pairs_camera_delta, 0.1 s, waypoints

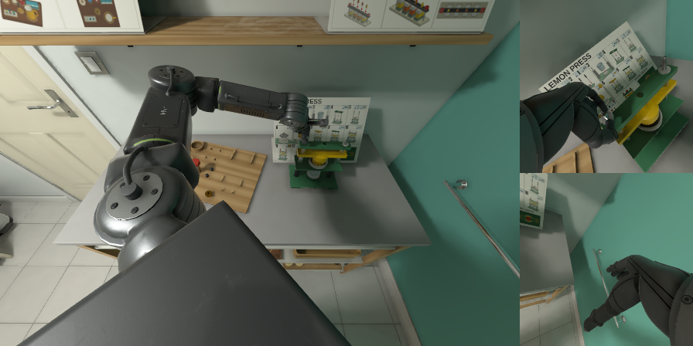R 500 104 241, 0 61 79, 74 -53 41, 81, tips 13 -10 103, 18 89 104, 3 90 105, -11 90 102, -24 88 86. L 171 -123 638, 24 65 72, -29 76 -59, 8, tips 15 -24 90, 15 -53 92, 6 -37 54, -8 -35 48, -18 -35 43. Base. Head 48 52. Camera 661, 0 -61 -79

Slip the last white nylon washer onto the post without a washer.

R: position x=+0 y=+0 z=+0 rotation rx=+0.1 ry=+0.1 rz=+0.0 | L: position x=+0 y=+7 z=+8 rotation rx=-1.0 ry=+1.9 rz=-1.6 grip=-8 thumb thumb_x=+0 thumb_y=-4 thumb_z=-2 index index_x=+1 index_y=+4 index_z=-2 middle middle_x=+0 middle_y=+0 middle_z=+0 ring ring_x=+0 ring_y=+1 ring_z=+1 little little_x=+1 little_y=+1 little_z=+1 | base forward=+0 left=-1 turn_left=+0.0 | head pan=-0.6 tilt=-0.1
